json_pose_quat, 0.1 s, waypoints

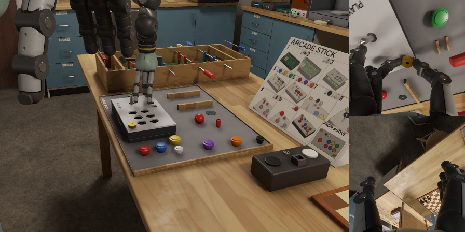R 493 -264 418, 0 0 -100, 0 100 0, 126, tips 0 -75 145, 23 74 147, 0 74 147, -23 74 147. L 317 490 78, 0 0 -100, -10 100 0, 18, tips 0 20 145, 23 -81 144, 0 -16 146, -23 -79 145. Base. Camera 655 -545 507, -20 88 -44, 97 23 2
{"right": {"position": [0.493, -0.264, 0.418], "rotation": [0.001, 0.000, -1.000, 0.001], "gripper": 0.126, "thumb": [0.000, -0.075, 0.145], "index": [0.023, 0.074, 0.147], "middle": [0.000, 0.074, 0.147], "ring": [-0.023, 0.074, 0.147]}, "left": {"position": [0.317, 0.490, 0.078], "rotation": [0.000, -0.048, 0.999, 0.000], "gripper": 0.018, "thumb": [0.000, 0.020, 0.145], "index": [0.023, -0.081, 0.144], "middle": [0.000, -0.016, 0.146], "ring": [-0.023, -0.079, 0.145]}, "base": [0.000, 0.000, 0.000]}

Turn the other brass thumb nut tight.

{"right": {"position": [0.493, -0.266, 0.417], "rotation": [0.000, 0.000, -1.000, 0.000]}, "left": {"position": [0.318, 0.491, 0.078], "rotation": [0.000, -0.054, 0.999, 0.001], "gripper": 0.004, "thumb": [0.000, 0.016, 0.144], "index": [0.023, -0.082, 0.144], "middle": [0.000, -0.010, 0.144]}}
